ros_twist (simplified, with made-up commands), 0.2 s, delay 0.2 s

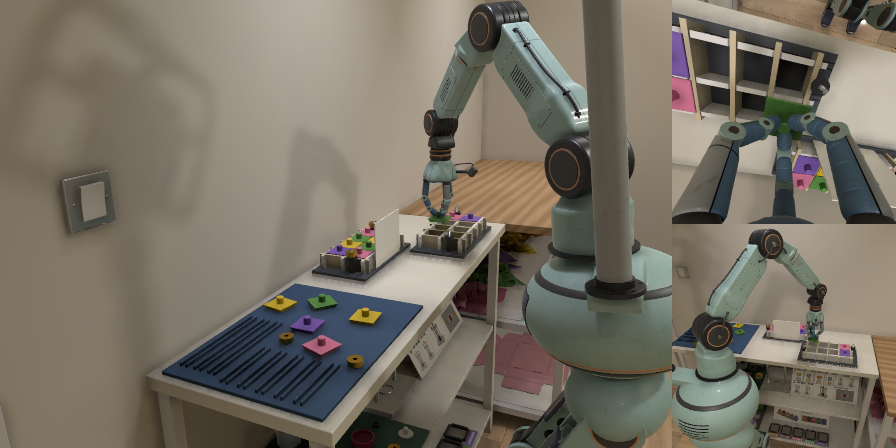R 380 -335 119, 0 0 -100, 31 95 0, 10, tips 0 -12 147, 12 7 146, -11 7 147. Base. Camera -110 1157 537, 47 -84 -28, -88 -48 -4

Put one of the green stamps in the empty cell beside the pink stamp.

twist: {linear: {x: 0.022, y: -0.182, z: -0.022}, angular: {x: 0.00, y: 0.00, z: 0.00}}
gripper: {position: 0.000}
thumb: {thumb_x: 0.000, thumb_y: 0.000, thumb_z: 0.000}
index: {index_x: 0.005, index_y: 0.003, index_z: 0.005}
middle: {middle_x: -0.005, middle_y: 0.002, middle_z: 0.005}
cmd_vel: {linear: {x: 0.000, y: 0.000}, angular: {z: 0.00}}
